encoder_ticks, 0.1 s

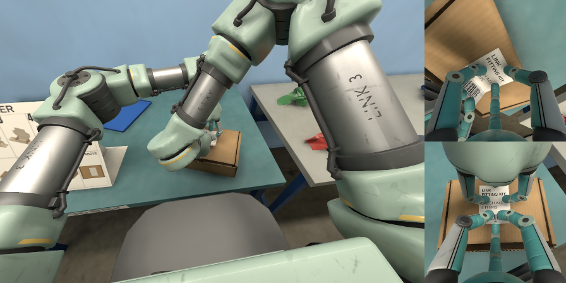R joints 127 -7 -122 127 -132 95 65, 439 -30 116, 65 -28 -70, -66 -66 -35, 11, tips 0 -11 147, 10 7 147, -14 9 147. L joints 97 3 -92 80 -118 109 21, 500 -57 94, 0 0 -100, 94 -35 1, 36, tips 0 26 146, 22 -13 147, -22 -13 147. Torso joints 256. Base. Head -8 48. Camera 102 -11 490, 66 -10 -75, -14 -99 0
3497,1972,655,3497,552,3134,2784,11,0,-11,147,10,7,147,-14,9,147,3156,2085,1006,2963,704,3291,2288,36,0,26,146,22,-13,147,-22,-13,147,256,0,0,2048,1954,2594

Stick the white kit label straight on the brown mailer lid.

3497,1973,655,3496,553,3134,2783,27,0,-19,147,16,11,147,-22,13,145,3148,2086,1002,2964,701,3287,2292,41,0,27,146,24,-16,148,-26,-14,148,256,0,0,2048,1954,2594
